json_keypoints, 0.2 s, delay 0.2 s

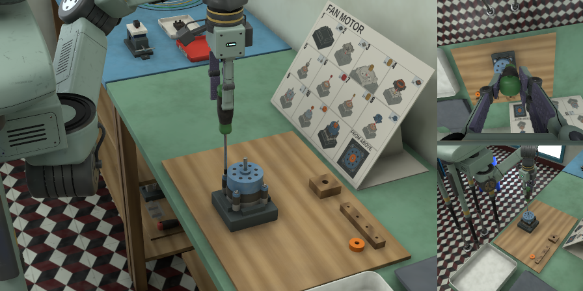R 538 30 275, 0 0 -100, 15 99 0, 31. Base. Camera 122 -944 864, 32 77 -55, 92 -38 0
{"arm": {"points": [538.4, 30.8, 395.1, 534.2, 5.2, 275.2, 542.0, 55.6, 275.0]}, "base": [0.0, 0.0, 0.000]}

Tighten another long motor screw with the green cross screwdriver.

{"arm": {"points": [539.3, 32.6, 393.1, 525.4, 16.2, 273.2, 552.3, 48.4, 273.0]}, "base": [0.1, 0.0, 0.000]}
